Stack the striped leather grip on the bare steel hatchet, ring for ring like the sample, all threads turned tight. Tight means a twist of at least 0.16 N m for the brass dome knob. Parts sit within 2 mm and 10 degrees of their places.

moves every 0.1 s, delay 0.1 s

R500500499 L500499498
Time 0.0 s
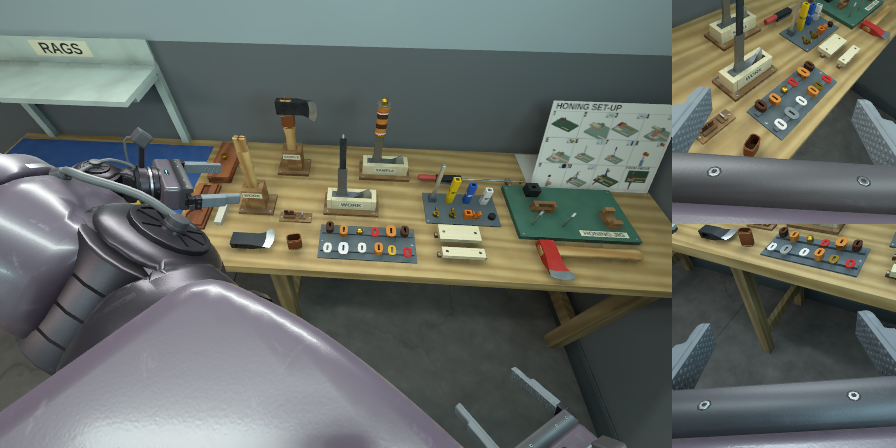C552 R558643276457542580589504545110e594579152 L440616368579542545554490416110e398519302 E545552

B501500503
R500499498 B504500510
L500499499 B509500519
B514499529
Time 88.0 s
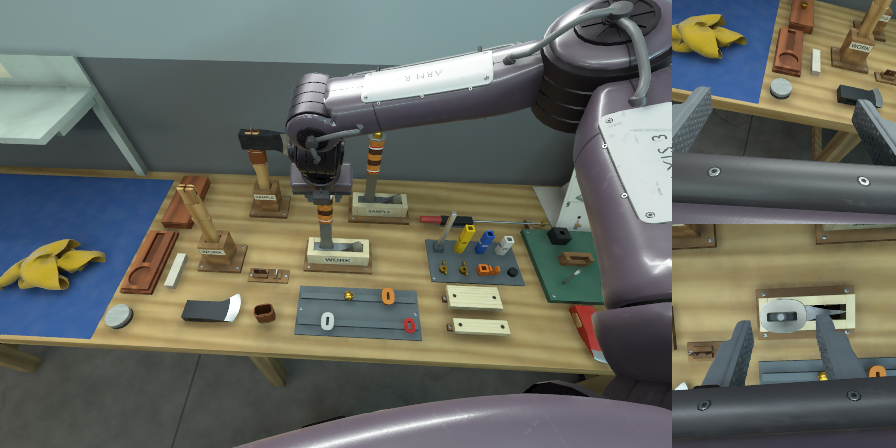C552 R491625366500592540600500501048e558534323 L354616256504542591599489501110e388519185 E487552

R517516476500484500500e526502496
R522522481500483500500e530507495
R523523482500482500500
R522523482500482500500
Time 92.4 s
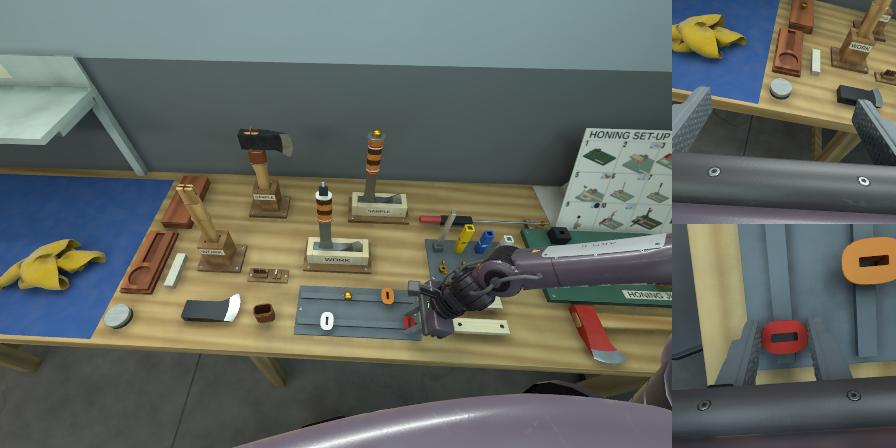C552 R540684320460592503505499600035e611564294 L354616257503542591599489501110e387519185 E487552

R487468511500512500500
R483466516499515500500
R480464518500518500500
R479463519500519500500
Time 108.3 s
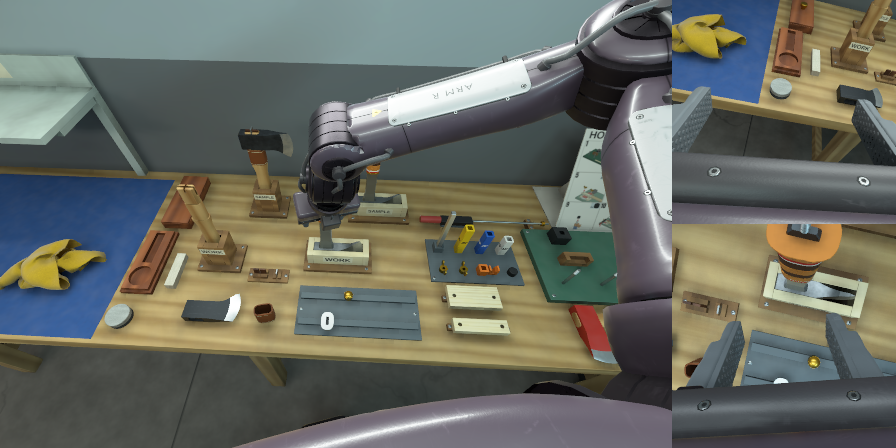C552 R490630354488591540596500529063e564533322 L354616257504542591599489501110e387519185 E487552

R501524483500482501500
R501523483500482501500
R501523482500482500500
R501524483500482500500
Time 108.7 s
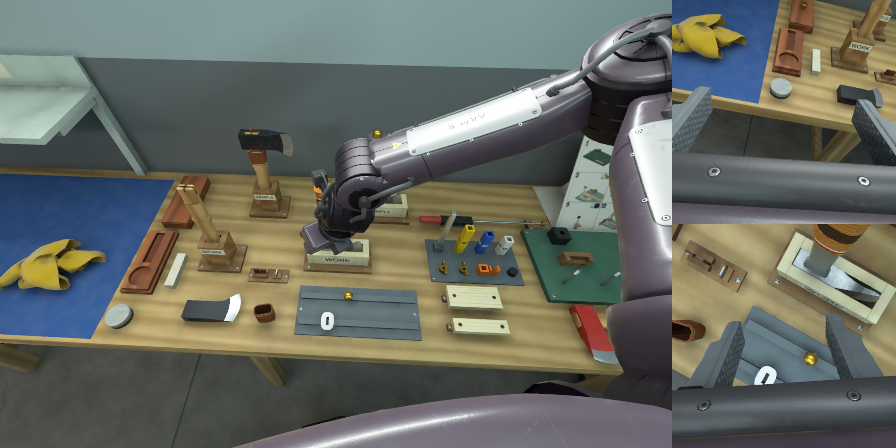C552 R490641347478591535584500554063e569537322 L354616256504542591599489501110e387519185 E487552

R501524483500482501500e510518500
R501524482500482501500e513522499
R502524482500482500500e512525499
R502523483500482500500e512525498
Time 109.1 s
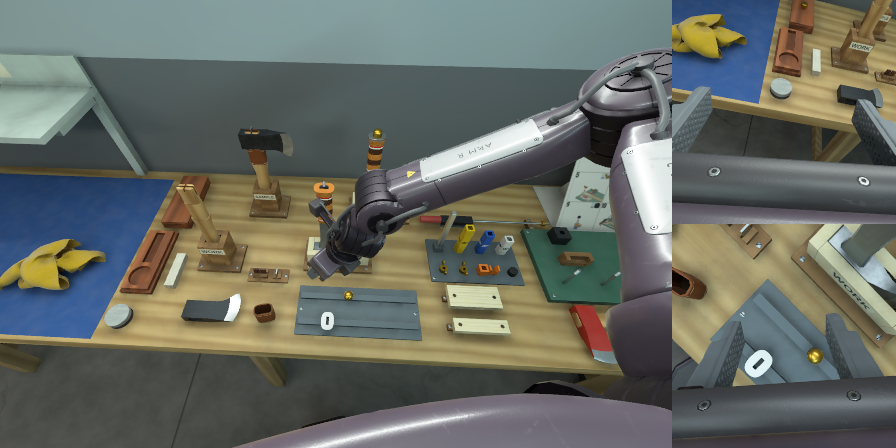C552 R490652339469591527566500575063e574544322 L354616257504542591599489501110e387519185 E487552

R501523483500482501500e508519498
R501524482500481501500e507520497
R501524482500481500500e506522497
R502524482500482500500e504524496
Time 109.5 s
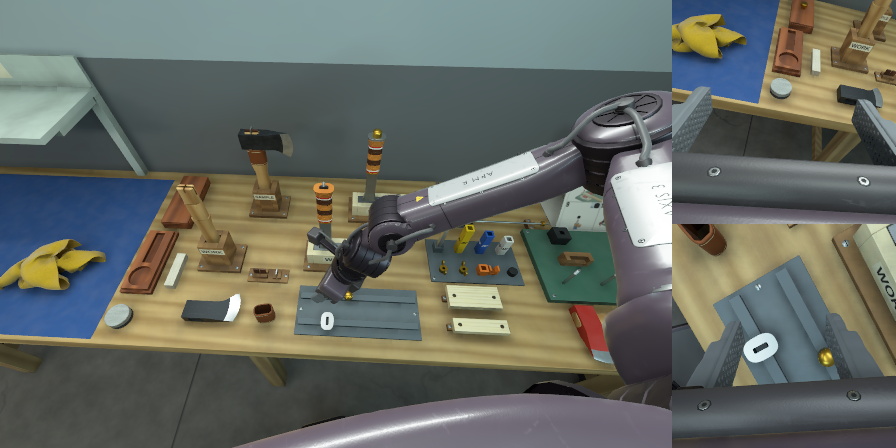C552 R490663332462591517542500591063e578554321 L354616257504542591599489501110e387519185 E487552

R502523482500482501500e502519497
R503522483500483500500e500516498
R502520484500484500500e498516498
R501517487500487501500e498514498
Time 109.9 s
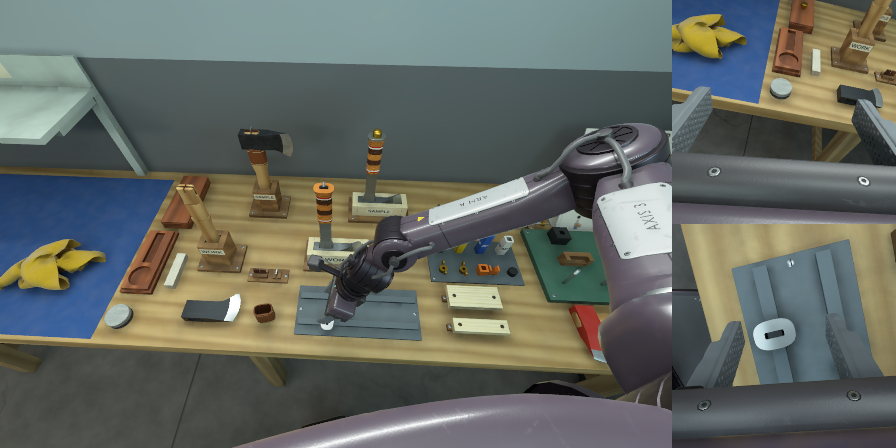C552 R490673324459591506516500599063e579563319 L354616257503542591599489501110e387519185 E487552

R501512490500491501500
R502506494500494500500
R502502498
hold
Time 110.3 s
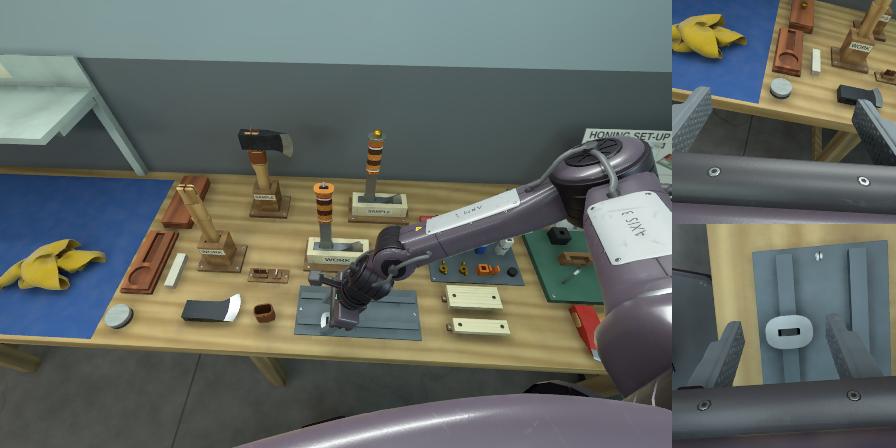C552 R490678321458591501504500600063e578567319 L354616257503542591599489501110e387519185 E487552

hold
R501506500
R500513501501501500500
R500515501
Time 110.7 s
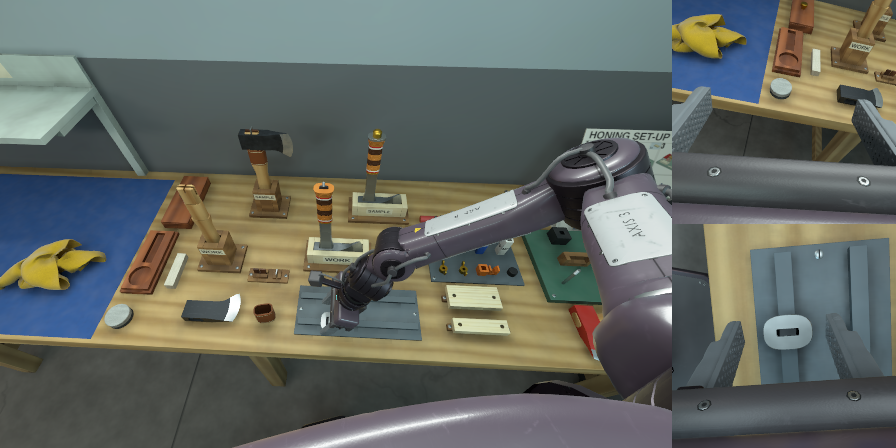C552 R490680321459591501504500600063e578567319 L354616257503542591599489501110e387519185 E487552

R501513500
R501511500
R501510499
R501506499
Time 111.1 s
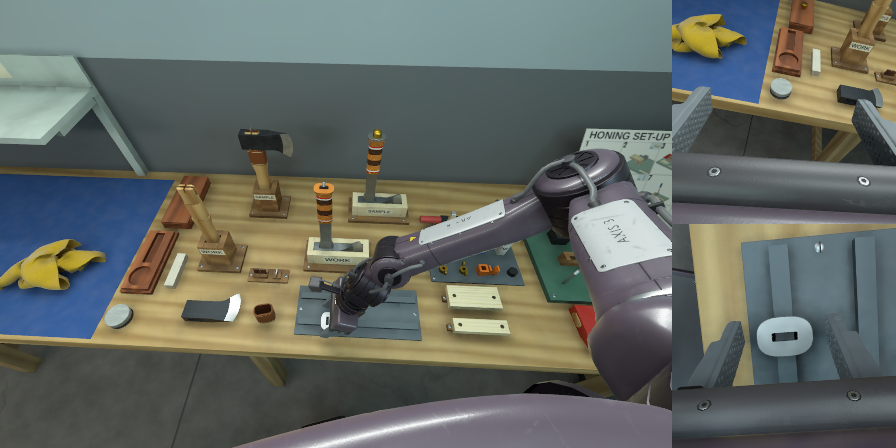C552 R490686322459591502504500600063e576571319 L354616257503542591599489501110e387519185 E487552

hold
hold
R501499499500500500476
hold
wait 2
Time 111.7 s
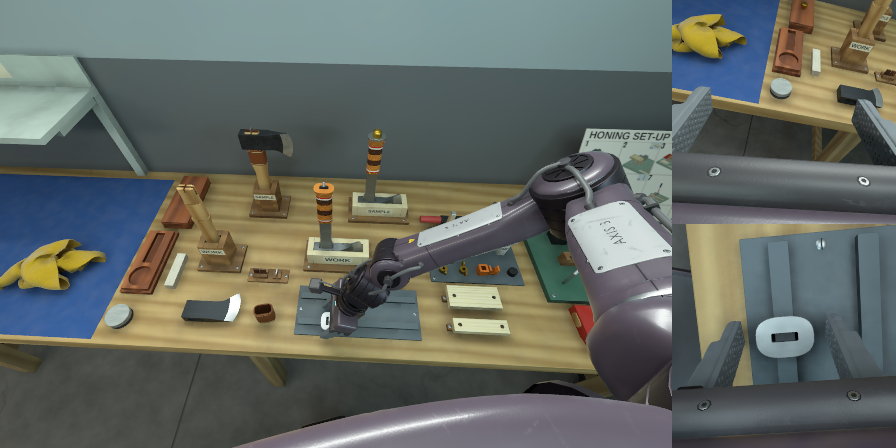C552 R490687322459591502504500600063e575572319 L354616257503542591599489501110e387519185 E487552

hold
hold
R501497499
R501488500500501500500
R501477502500502500500
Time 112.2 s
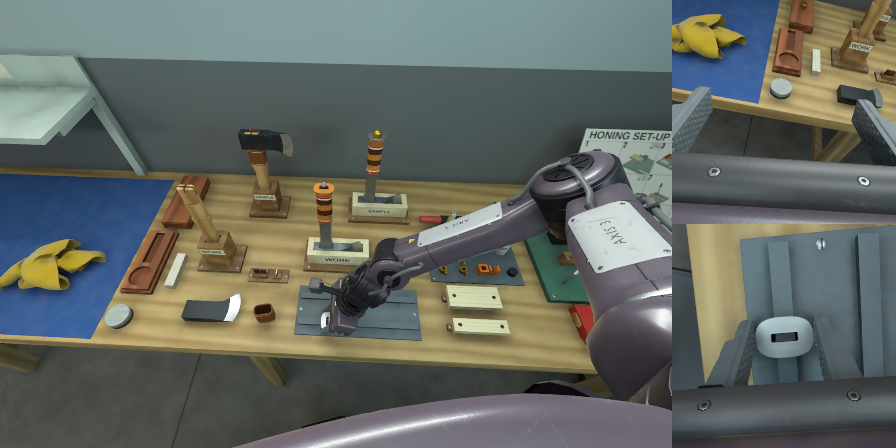C552 R490687321459591502504500600044e575572319 L354616257503542591599489501110e387519185 E487552

R501470507500507500500
R500467512500513500500
R500465515500516500500
R500464517500518500500
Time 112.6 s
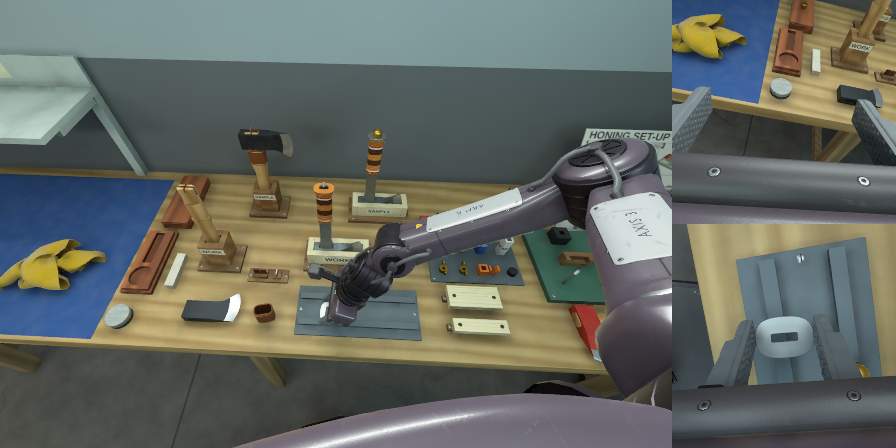C552 R490675325459591507516500599044e580566319 L354616257504542591599489501110e387519185 E487552

R500463518500519500500
R500463518500518500500e502482502
R500463518500518500500
R500463518500519500500
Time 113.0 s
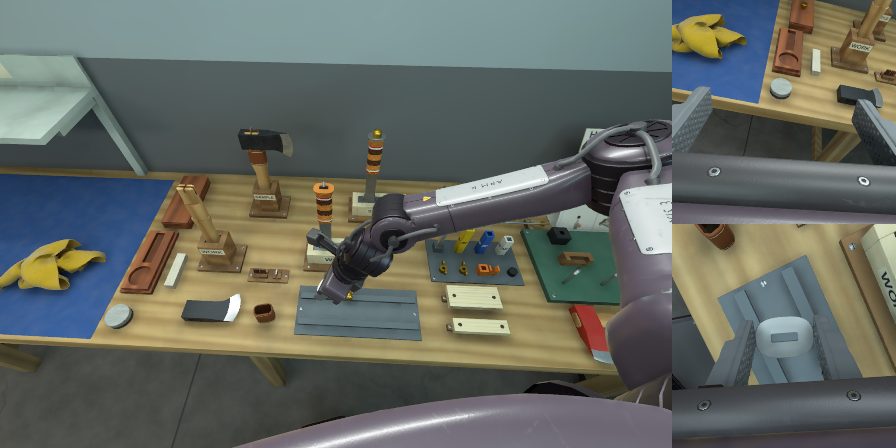C552 R490658333463591517542500591044e583559318 L354616257503542591599489501110e387519185 E487552

R501464517500519500500
R501464517500519500500
R501464517500519500500
R501463517500519500500
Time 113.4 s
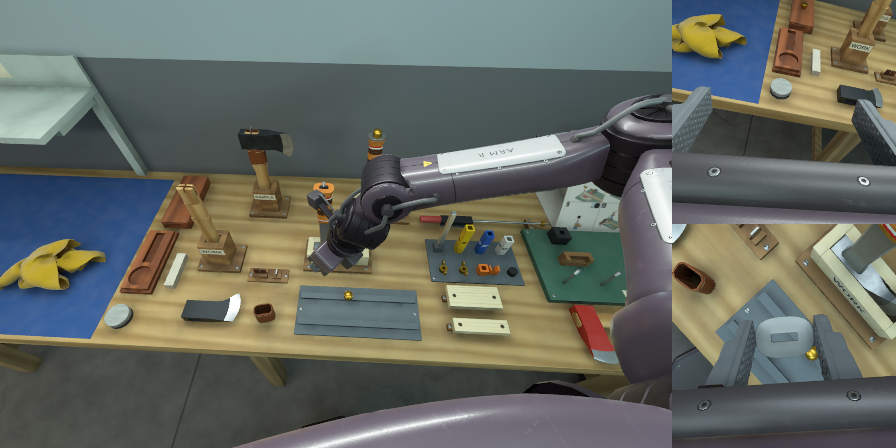C552 R490644340468591526564500577044e582553319 L354616257504542591599489501110e387519185 E487552

R501463517500519500500
R501463517500519500500
R502463516500519499500e483478504
R502465516500519499500e480472503
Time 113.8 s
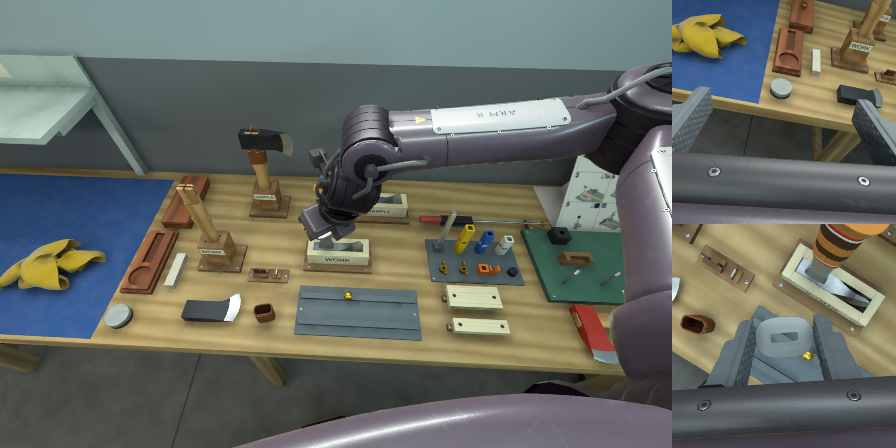C552 R489626349478591535585500552044e577546321 L354616257503542591599489501110e387519185 E487552

R501469518500519500500e477469501
R502474521500519500500e477469499
R503482525501519500500e475472498
R503489528501518500500e475481499
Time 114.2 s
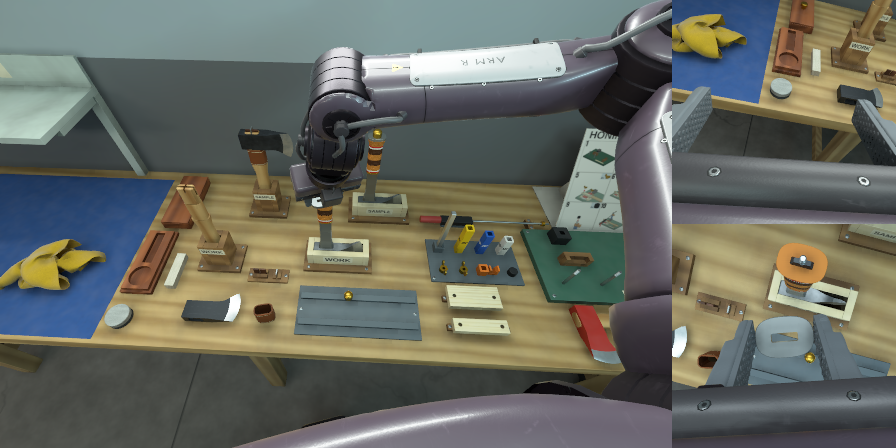C552 R490612357490591540597500525044e568533321 L354616257503542591599489501110e387519185 E487552

R503496528500517500500e475488500
R502501525500515500500e476492500
R502506517501509500500e482499501
R502510508501504500500e490504502
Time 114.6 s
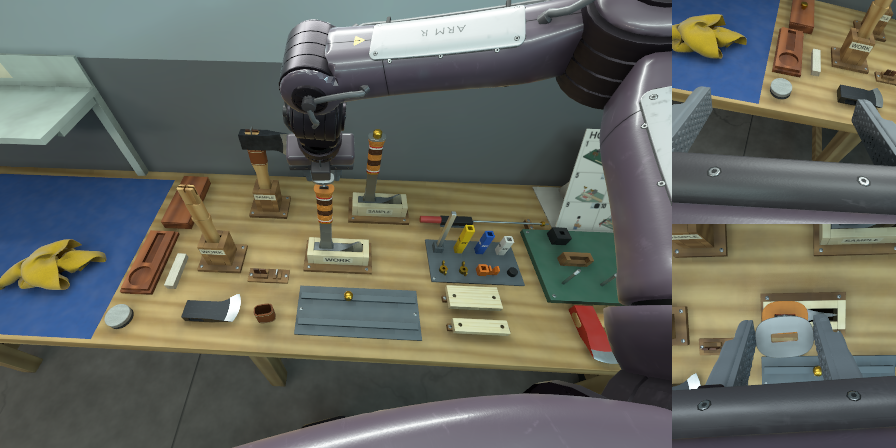C552 R490610369501591541600499499044e558526321 L354616256503542591599489501110e387519185 E487552

R502507502500502500500
hold
hold
hold
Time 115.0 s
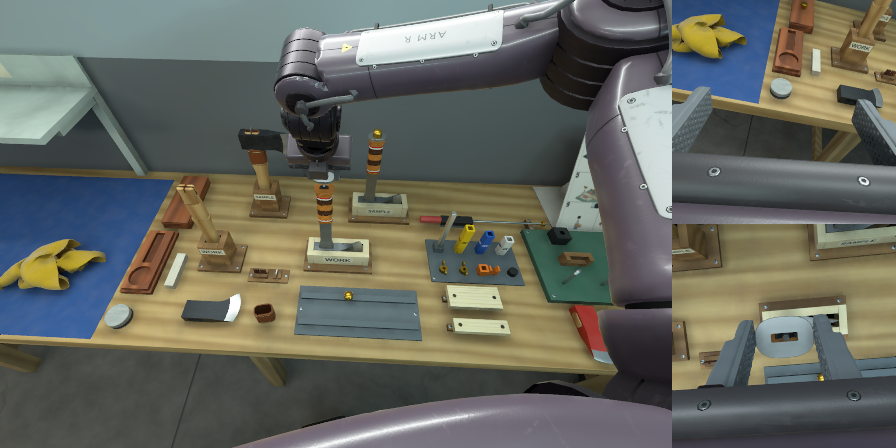C552 R490613372503591541600499495044e555527321 L354616256503542591599489501110e387519185 E487552

R501503498500500501500
R501506498500499501500
R502508499
R502509499
